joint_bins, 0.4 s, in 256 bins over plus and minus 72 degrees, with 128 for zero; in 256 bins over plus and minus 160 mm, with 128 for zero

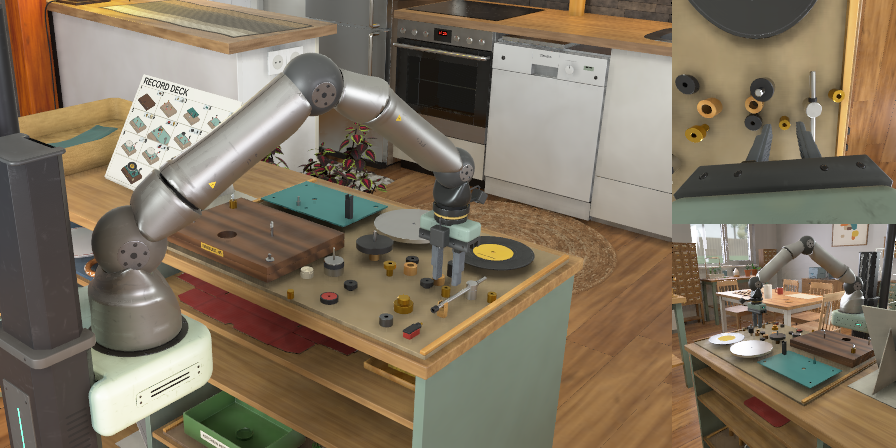R joints 30 47 12 82 -11 52 -16, 601 -235 53, 0 0 -100, 0 -100 0, 34. Torso joints 508. Base. Camera -681 -1052 784, 70 60 -38, 66 -75 1

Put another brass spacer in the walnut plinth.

127 132 127 129 127 123 128 78 128 128 128 128
